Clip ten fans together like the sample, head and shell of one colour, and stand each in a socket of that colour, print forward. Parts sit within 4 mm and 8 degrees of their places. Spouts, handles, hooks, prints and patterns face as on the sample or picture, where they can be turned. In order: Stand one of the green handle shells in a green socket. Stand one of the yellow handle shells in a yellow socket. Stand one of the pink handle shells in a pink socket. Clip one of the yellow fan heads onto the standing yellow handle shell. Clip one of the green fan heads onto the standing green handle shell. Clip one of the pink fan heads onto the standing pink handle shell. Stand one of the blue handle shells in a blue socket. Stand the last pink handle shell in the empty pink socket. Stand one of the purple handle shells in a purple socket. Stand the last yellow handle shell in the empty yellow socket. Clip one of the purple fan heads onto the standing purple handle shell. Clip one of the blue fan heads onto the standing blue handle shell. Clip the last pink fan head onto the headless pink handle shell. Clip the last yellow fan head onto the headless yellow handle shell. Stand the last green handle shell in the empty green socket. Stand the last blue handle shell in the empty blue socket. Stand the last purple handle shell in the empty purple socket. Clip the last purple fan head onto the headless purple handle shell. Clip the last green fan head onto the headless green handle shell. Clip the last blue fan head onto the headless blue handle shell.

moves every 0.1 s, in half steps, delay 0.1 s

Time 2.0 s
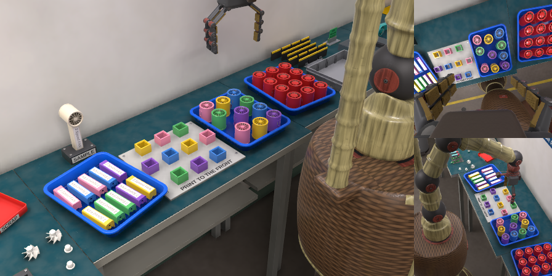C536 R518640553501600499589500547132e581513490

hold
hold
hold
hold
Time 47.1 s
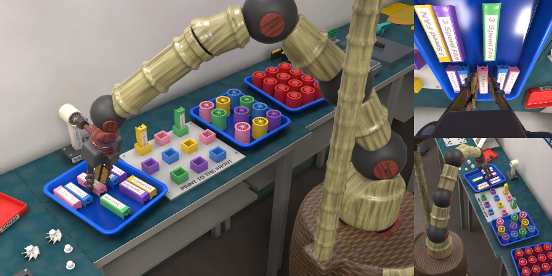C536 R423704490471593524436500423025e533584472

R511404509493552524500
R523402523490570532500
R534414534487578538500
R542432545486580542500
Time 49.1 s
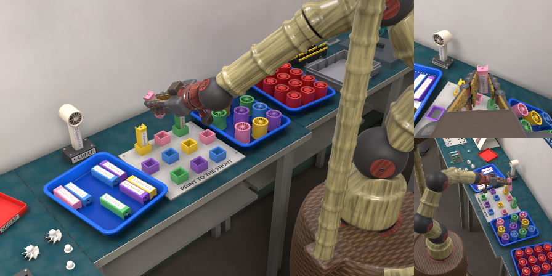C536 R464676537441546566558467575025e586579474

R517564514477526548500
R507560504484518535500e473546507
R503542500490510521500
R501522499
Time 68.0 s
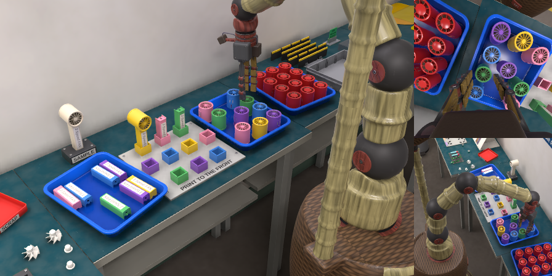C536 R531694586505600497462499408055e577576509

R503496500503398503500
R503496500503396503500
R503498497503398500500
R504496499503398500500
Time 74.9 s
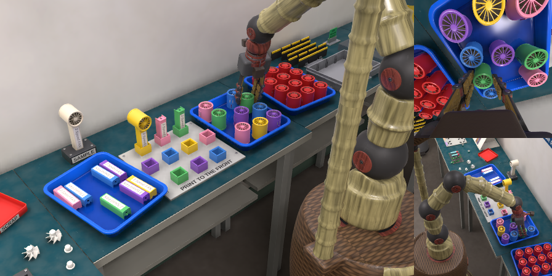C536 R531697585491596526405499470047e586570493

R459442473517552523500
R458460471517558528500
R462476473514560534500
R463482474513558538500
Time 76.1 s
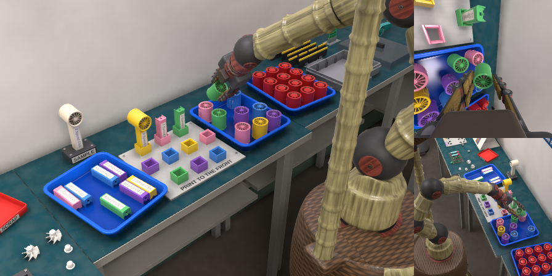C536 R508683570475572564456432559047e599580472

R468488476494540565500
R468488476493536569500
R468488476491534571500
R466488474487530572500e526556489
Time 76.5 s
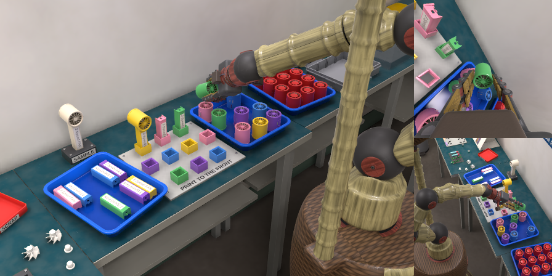C536 R501681566464560571508426567047e607595467

R466488474484526569500
R468492476483520565500e511526497
R469490477483518562500e503506503
R469492477480514559500e493492507
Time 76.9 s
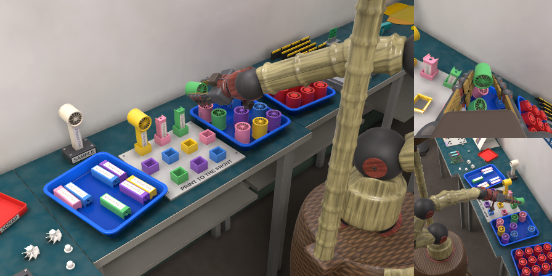C536 R493680561452547574553448567047e612605465

R468494476478512558500e491498508
R465496473478508558500e489500508
R465504473477506559500e479498513
R465510476476504555500
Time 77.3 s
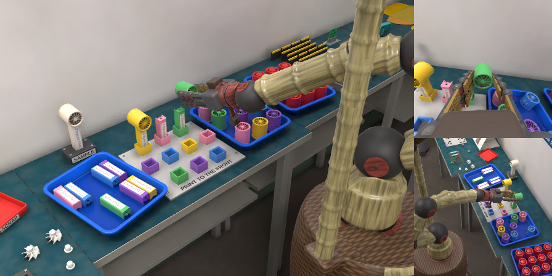C536 R486679556442536573573485566047e610604466

R476518481481502541500
R492522491489500525500
R501514496
hold
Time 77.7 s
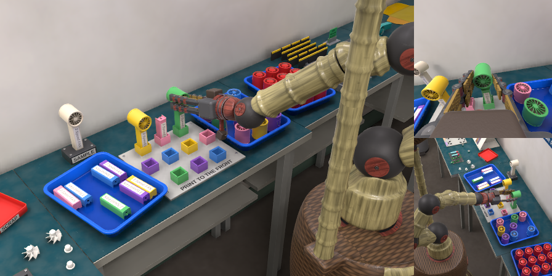C536 R480684552434527570575515564047e604604469

hold
R503496500
hold
hold
hold
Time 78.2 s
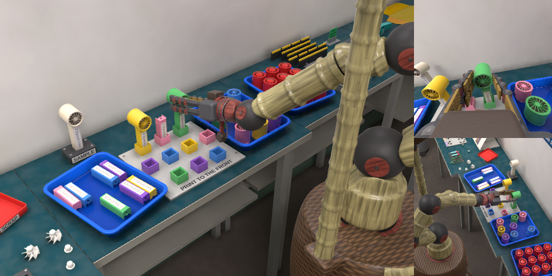C536 R481684552434527570575517564047e604604469

hold
R503500500499500499500
R504504499
R504508499499498499500
R503510500
R503510500
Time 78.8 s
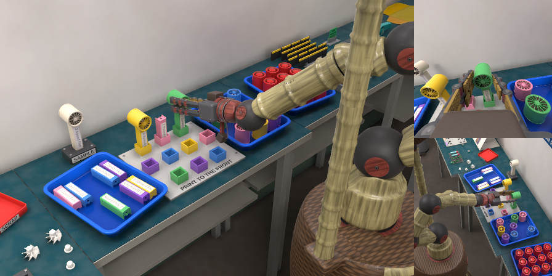C536 R481686552434528569575516565047e604604469

R501510499
R503512497499500499500
R501516499497500497500
hold
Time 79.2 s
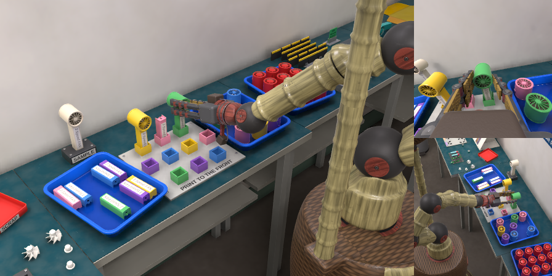C536 R481687552433528569574517565047e602604470

hold
R503508500
R503498500500500497500
R503490500
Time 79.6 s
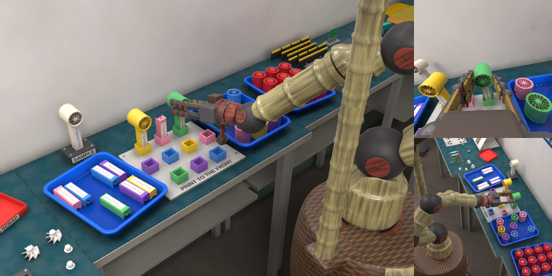C536 R481687552433528569574517565047e602603470

R503484500500500500500
R504484499
hold
hold
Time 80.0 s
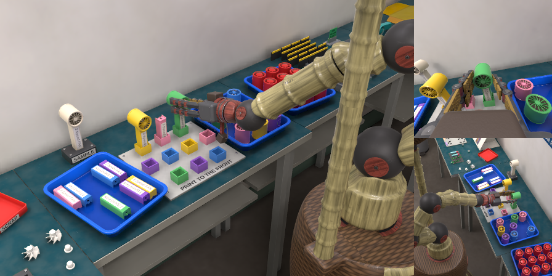C536 R481686552433529569574517565047e603603470

hold
hold
R503502500
R503508500500500500510
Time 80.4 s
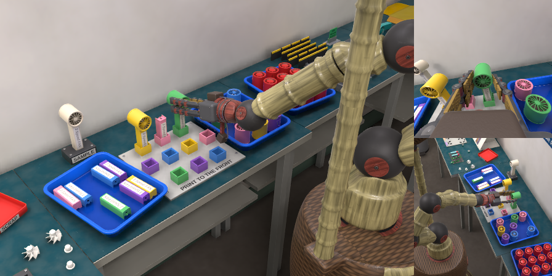C536 R481686552433528569574516565047e603603470

R503508497500500500507
hold
hold
R503498500
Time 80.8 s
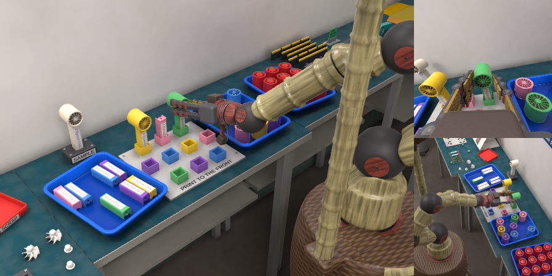C536 R481687552433528569574517565048e602603470

hold
hold
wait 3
R503496497
hold
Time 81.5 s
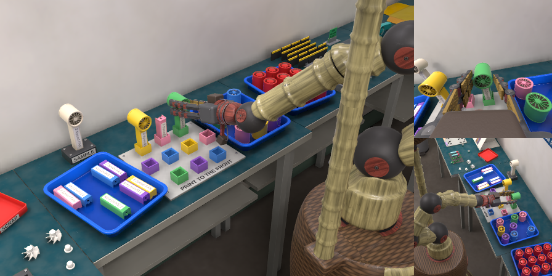C536 R481687552434529569574516565054e602603470

hold
hold
R514484489
R526470480497504500500
R528454478484516504500
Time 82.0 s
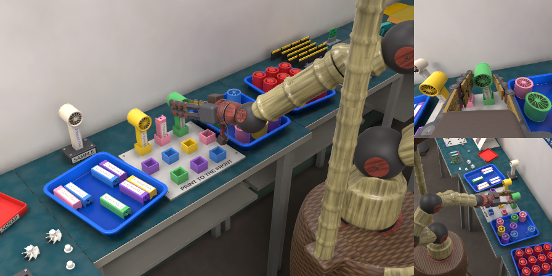C536 R481687551434529569574516565054e604603469

R524452485469530505500
R518450493455540508500
R517454503448548510500
R528468514441556514500
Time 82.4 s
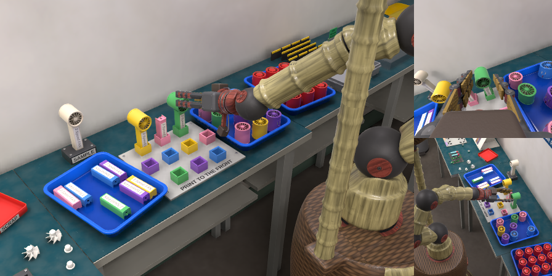C536 R487678548445540573584530546054e606591469

R542486526436560518500
R549500533433562521500
R549508533431562521500
R547516530431556518500
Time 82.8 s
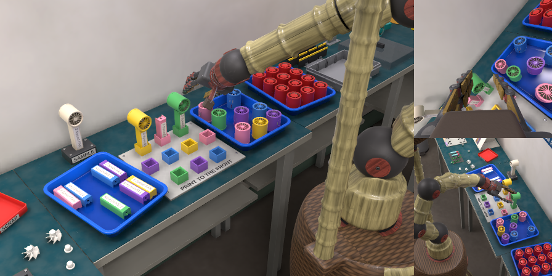C536 R494674553468567568587549493054e600577471

R544518527433550515500
R538522524435544514500
R534528520435538511500
R531536517433532510500
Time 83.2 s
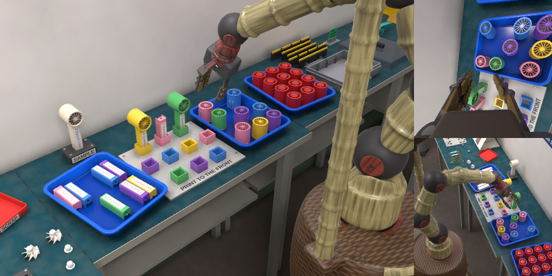C536 R502679558480590539569541441054e593570476

R523546511431526510500
R514554506433520510500
R507546501452512508500
R503532497475506506500
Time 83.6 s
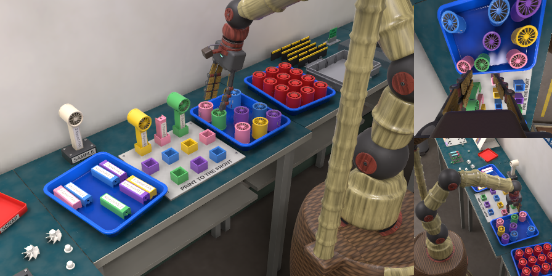C536 R506688561478597496553509416054e583572493

R503514494491502503500
hold
hold
hold
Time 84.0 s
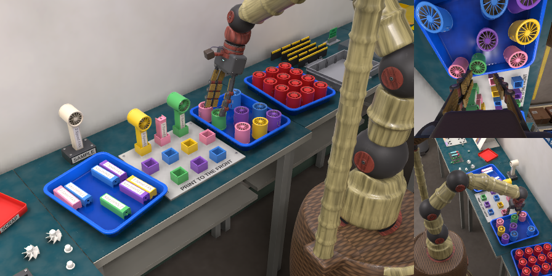C536 R507693561475596485551500414054e580574498

hold
hold
hold
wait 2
R499504499499510499500
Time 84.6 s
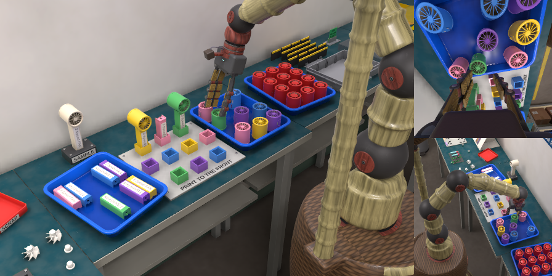C536 R507693561475596486551500414054e580574498

R497510497500518497500
R497514497500514497500
R501512496
R509506489
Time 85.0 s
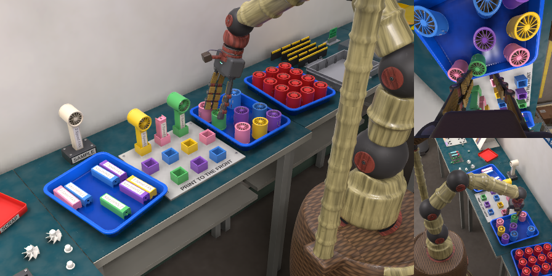C536 R506696561476596488543499410054e579574498

R514502480e503492494
R513500482
R507498490
R504490496
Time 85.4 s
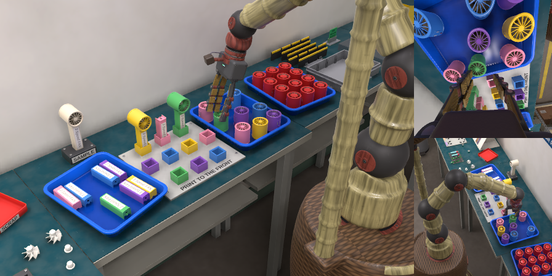C536 R508696558475596488543500410054e580573497

R501482499
R494480517
R486486537
R480494548
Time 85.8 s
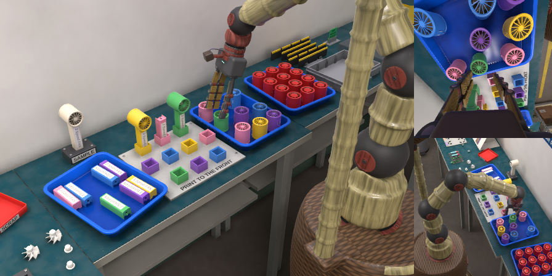C536 R507693560476596488544500410054e580573497

R477496548
R479496547
R481494544
R481494547
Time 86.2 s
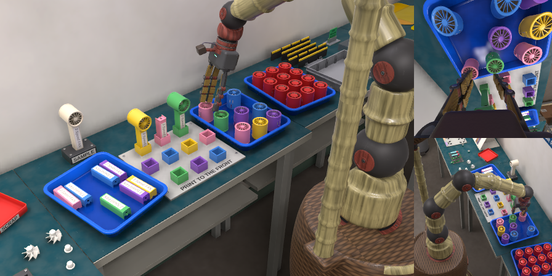C536 R501693571476596487544499410054e574576506

R481494544
R490496527
R497496508
hold
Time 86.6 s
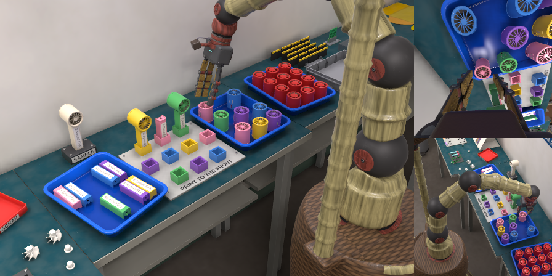C536 R498693577476596487544499410054e571578511

R503496497
hold
hold
hold
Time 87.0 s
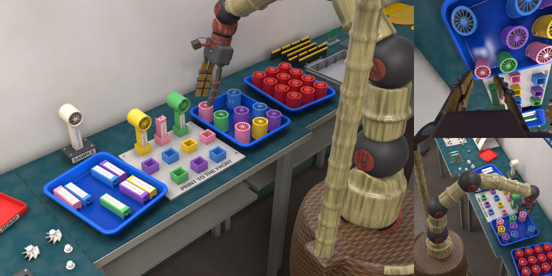C536 R498693577476596488544499410054e571578510

hold
R503504500
R500514500
R501528499
R501534499
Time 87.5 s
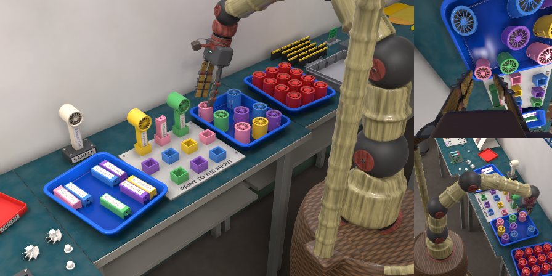C536 R498695577476596488544499410054e571579512

R503532500501502501500
R503524500
hold
hold
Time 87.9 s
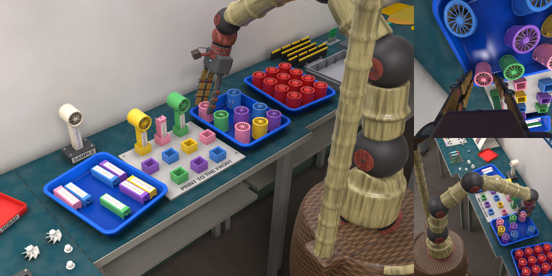C536 R498702578475596488543500410054e570581513

R501496499
R501498499500500500486
hold
hold
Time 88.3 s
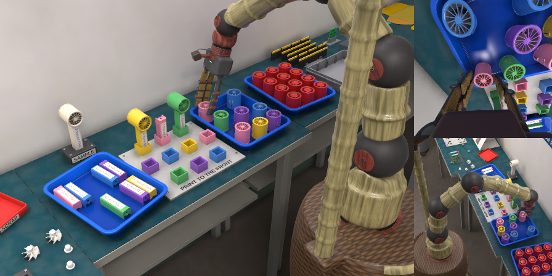C536 R498702577475596488543500410054e569581513

hold
R504496499
hold
hold
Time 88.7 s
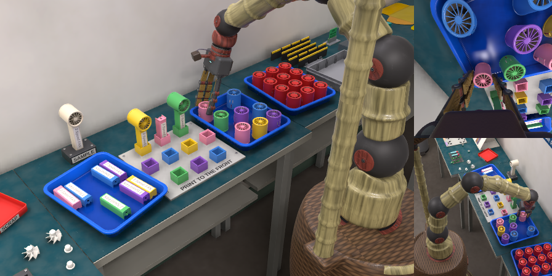C536 R498702577475596488543500410048e569581513

hold
R501496499500500500490
hold
hold
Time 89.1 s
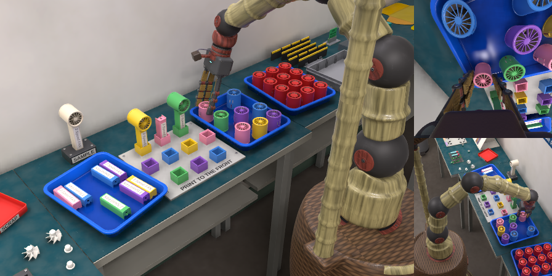C536 R498702577475596488543500410047e570581513

hold
hold
hold
R503474500
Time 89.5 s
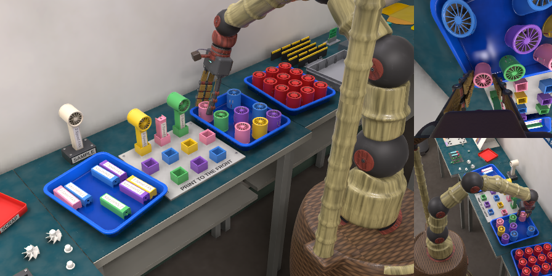C536 R498702577475596488543500410047e569581513

R503450500503498500500
R503418500516490499500
R501402496533478496500
R493392487554466492500
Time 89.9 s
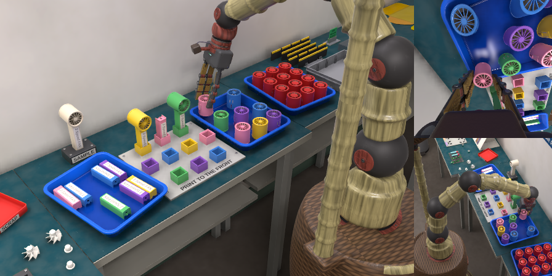C536 R498694578476597491545503411047e572578509

R485398479568456486500
R475414466572450482500
R468432456571448481500
R458450446568446478500
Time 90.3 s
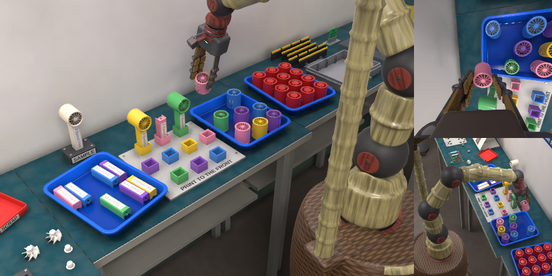C536 R495674573481594528570533436047e581569489

R452462438567444476500
R447474432564444476500
R444482429564442476500
R441490423564442479500
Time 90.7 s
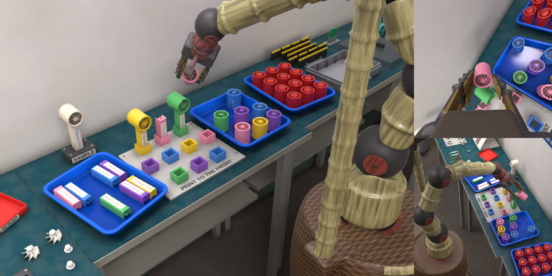C536 R485666561477576562592538487047e587570477

R438500420564440482500
R442524425559444489500
R451548436554448495500
R469566460542456500500
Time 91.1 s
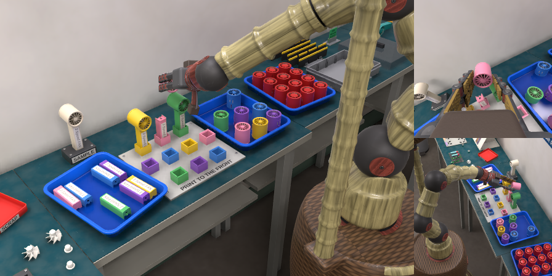C536 R472667545457548576590520539047e589577473

R487570482531466503500
R499558496518478504500
R503536500510488504500
R504516501
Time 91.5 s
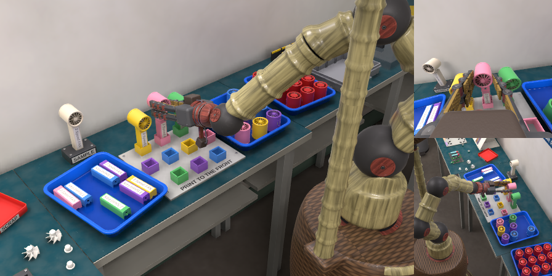C536 R468681539437529572577509563047e586589474

hold
hold
hold
hold
hold
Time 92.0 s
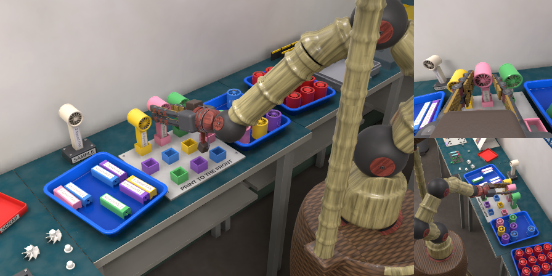C536 R468684539436528571576509565047e586591474

R503496503
hold
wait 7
R503496497
hold
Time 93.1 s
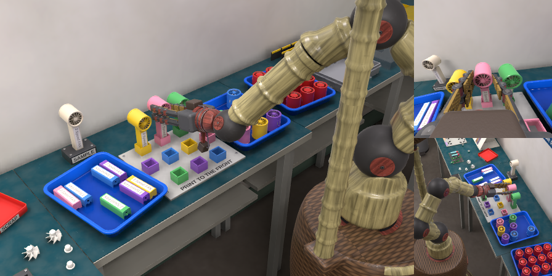C536 R468684540436528571576509565047e586591474

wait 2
R501500499
R503504497
R504508499
R504510499500498500500
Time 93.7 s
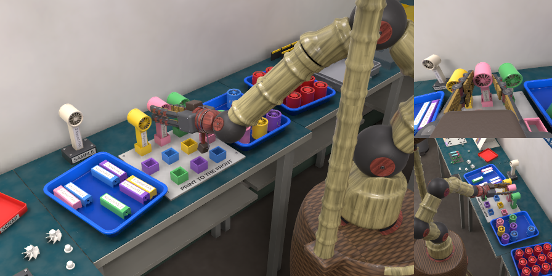C536 R468685539436528571576509565047e585591474

R503510500
R501510499499500499500
R501512499
R503516500497500497500
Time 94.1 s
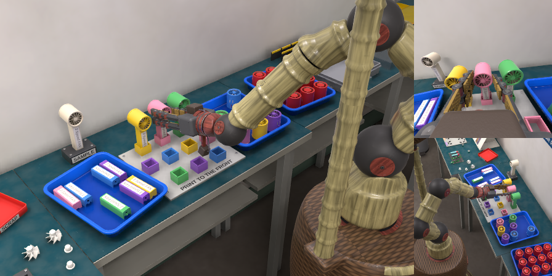C536 R468687540435528571575509565047e584592474

R503516500
hold
R503506500500500497500
R504498499
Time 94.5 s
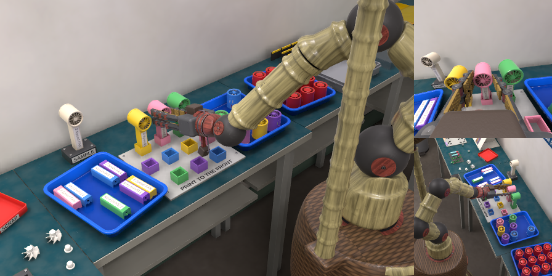C536 R468687539436528571576509565047e583593474

R504490499500500500500
R504484499
R504482499
R504488499500500500500
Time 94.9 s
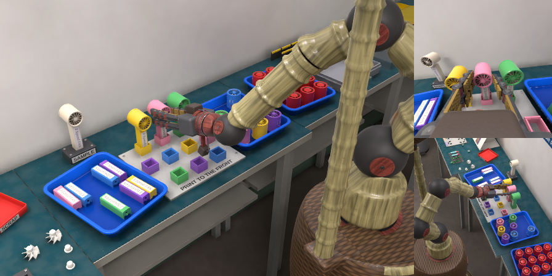C536 R468686539436528571576508565047e585592474

hold
hold
hold
R503502500
R503508500500500500510
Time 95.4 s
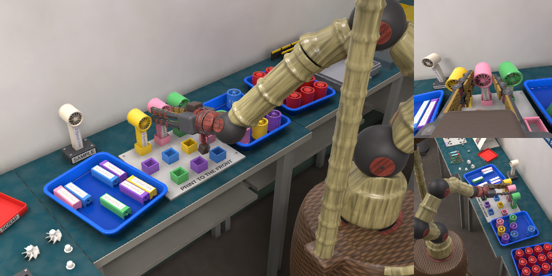C536 R468685539436528571576508565047e585592474

R503508500500500500508
hold
hold
hold
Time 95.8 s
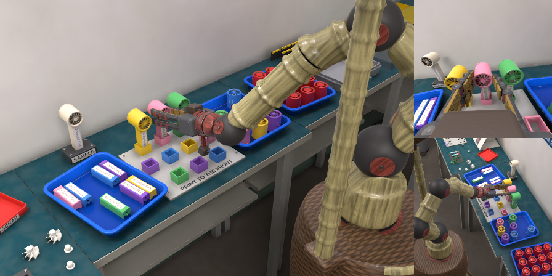C536 R468687540436528571575508565048e584592474

hold
hold
hold
R514482489501500499500
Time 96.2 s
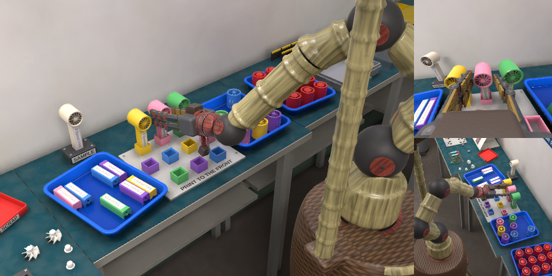C536 R468687540436528571576508565055e584592474

R524466476503498494500
R527442473509494477500
R519434476516488459475
R490446473519482445500
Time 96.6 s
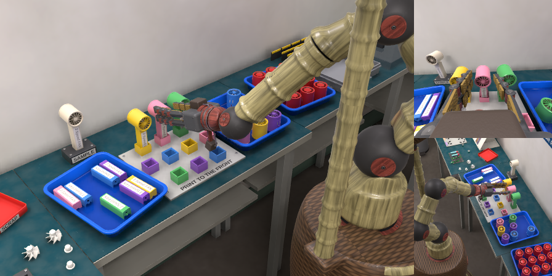C536 R472679535437532570574497567055e590588473

R463470463522478436500
R446492457523472432500
R444506454523466432500
R449512457523462432500
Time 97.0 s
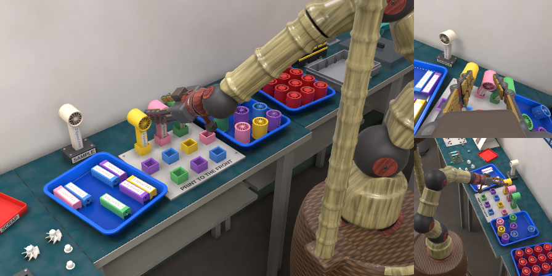C536 R464675528443549566550457575050e587576472

R454512459520458432500
R456514462519456434500
R456514464517454438500
R459514464514450441500
